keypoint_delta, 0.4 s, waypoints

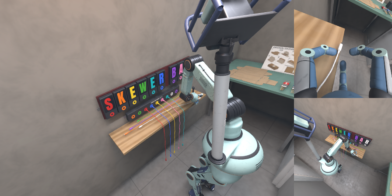R 437 828 1141, 69 49 53, 54 15 -83, 35, tips 0 -26 132, 22 13 132, -22 13 133. Base. Camera 1661, -6 56 83, 99 10 0

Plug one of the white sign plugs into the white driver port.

R538538509478490520487489537t500499500i499500500m500500500 B500500500
